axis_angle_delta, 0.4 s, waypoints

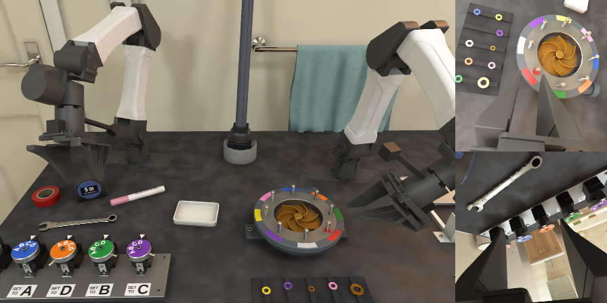R 318 -311 118, 59 13 -80, 5 98 20, 75. L 362 247 134, 7 -70 -71, -99 -14 5, 27. Camera 868 72 555, -84 -11 -53, -13 99 1

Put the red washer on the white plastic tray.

left position: -1.6 -2.6 -5.4; rotation: 0.33 -0.61 -0.72 3.2
